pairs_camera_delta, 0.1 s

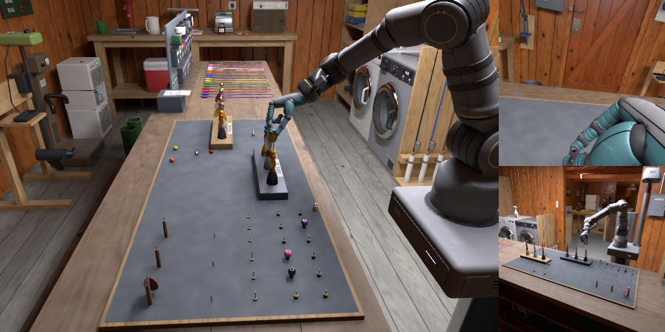R 65 -91 918, -27 96 -5, -91 -24 34, 0, tips 13 31 105, 13 48 106, 6 37 58. Base. Camera 535, 0 -89 -46

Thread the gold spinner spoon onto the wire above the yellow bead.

position x=-1 y=+4 z=+2 rotation rx=+0.0 ry=+0.1 rz=-0.2 grip=+1 thumb thumb_x=+0 thumb_y=+4 thumb_z=-1 index index_x=+1 index_y=-5 index_z=-1 middle middle_x=+0 middle_y=+0 middle_z=+1 | base forward=+0 left=+0 turn_left=+0.0
